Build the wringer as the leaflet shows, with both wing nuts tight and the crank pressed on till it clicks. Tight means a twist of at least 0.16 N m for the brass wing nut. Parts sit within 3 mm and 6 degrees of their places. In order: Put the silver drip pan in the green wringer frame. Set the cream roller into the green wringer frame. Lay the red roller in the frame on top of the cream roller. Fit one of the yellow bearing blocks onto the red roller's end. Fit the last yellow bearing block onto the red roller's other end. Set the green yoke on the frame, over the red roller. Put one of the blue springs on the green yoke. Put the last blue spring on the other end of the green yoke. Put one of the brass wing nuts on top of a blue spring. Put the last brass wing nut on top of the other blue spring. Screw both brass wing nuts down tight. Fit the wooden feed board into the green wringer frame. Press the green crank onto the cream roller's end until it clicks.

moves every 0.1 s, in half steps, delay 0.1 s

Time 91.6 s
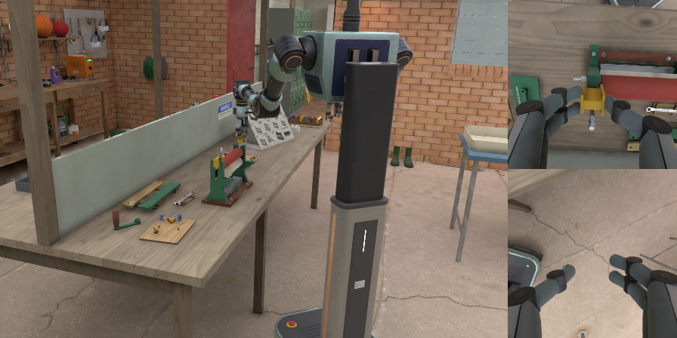C518 R608622860516597520561474575042t500470645i512529646m488528646e624585775 L485637804500600500469500405023t500521645i512480646m488480646e512587729

L494518498
L499520497
L501520496
L501520496
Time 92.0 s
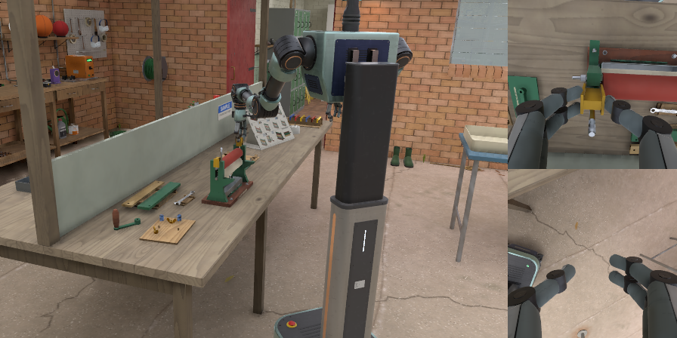C518 R608622860516597520561474575042t500470645i512529646m488528646e624585775 L483641804501600500468501405023t500521645i512480646m488480646e511587729

L501520496
L501518498
L501516498
L501508498
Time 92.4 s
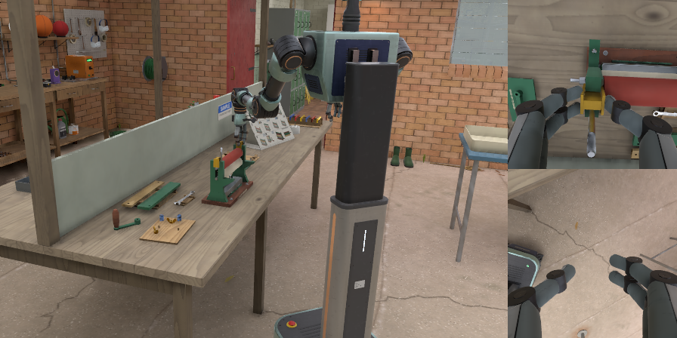C518 R608622860516597520561474575042t500470645i512529646m488528646e624585775 L484646804501600500468501405023t500521645i512480646m488480646e511587729

L501502498
hold
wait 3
L501500496
hold
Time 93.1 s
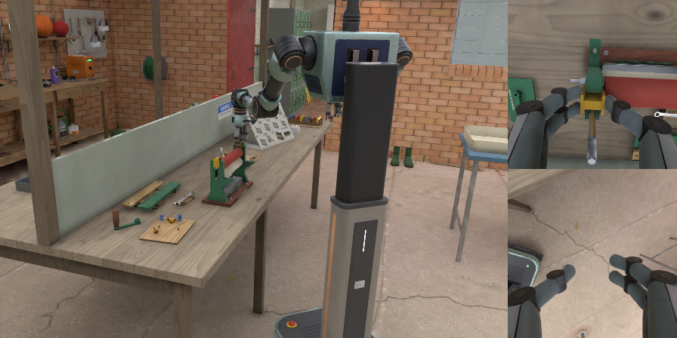C518 R608622860516597520561474575042t500470645i512529646m488528646e624585775 L483647804501600501468501405023t500521645i512480646m488481646e511587729

L499500496
hold
hold
hold
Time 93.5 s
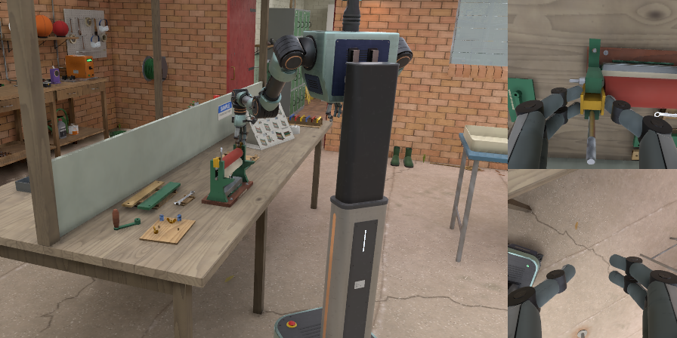C518 R608622860516597520561474575042t500470645i512529646m488528646e624585775 L483647804501600501468501405023t500521645i512480646m488481646e511587729

hold
hold
hold
hold
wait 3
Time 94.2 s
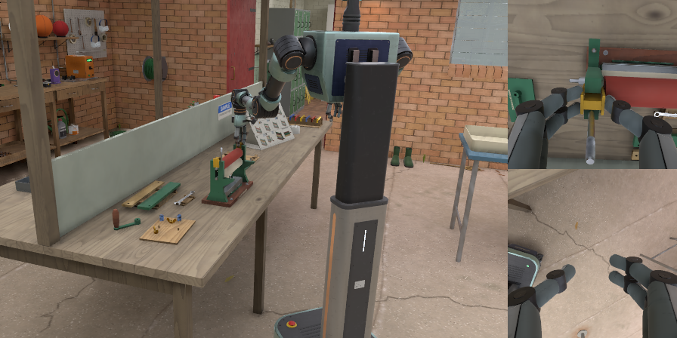C518 R608622859516597520561474575042t500470645i512529646m488528646e624585775 L483647804501600501468501405023t500521645i512480646m488481646e511587729

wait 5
Lt500483493i500515495m500515495
Lt500492497i500507498m500507498
Lt500501500i500499500m500499500
Lt500502500i500498500m500498500
Lt500502500i500497500m500497500
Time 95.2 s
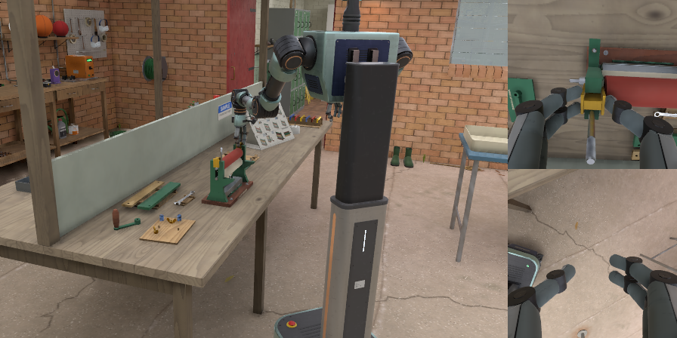C518 R608622860516597520561474575042t500470645i512529646m488528646e624585775 L483647804501600501468501405026t500522645i512479646m488479646e511587729

Lt500503500i500496500m500496500
Lt500503500
Li500497500m500497500
Li500498500m500498500
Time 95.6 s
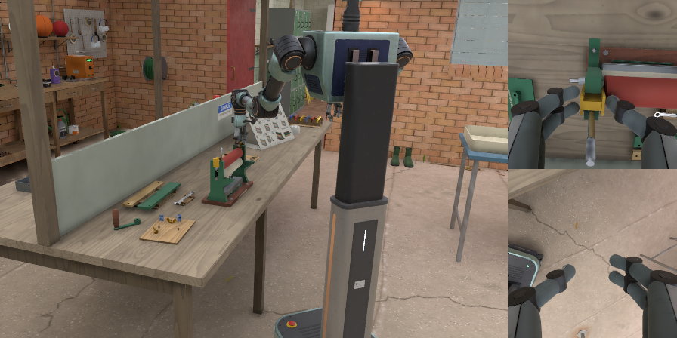C518 R608622860516597520561474575042t500470645i512529646m488528646e624585775 L483648804501600501468501405032t500525645i512476646m488476646e511587729

Lt500501500
Li500499500m500499500
L501496498t500501501
L501494498
L501486496
L501474496
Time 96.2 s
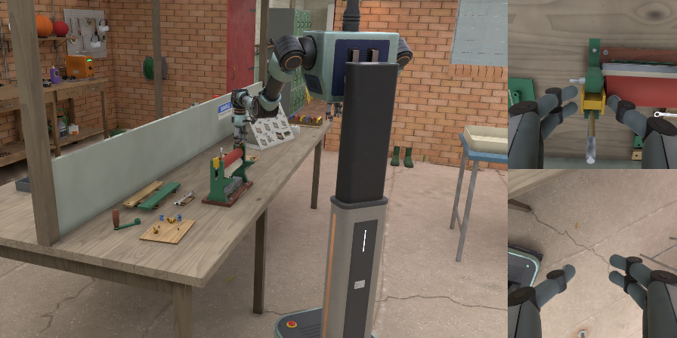C518 R608622860516597520561474575042t500470645i512529646m488528646e624585775 L483647804501600501468501405036t500527646i512474646m488474646e511587729

L501458498
L501442498
L494434492500496500500
L486432485500494500500t500501500i500499500m500499500
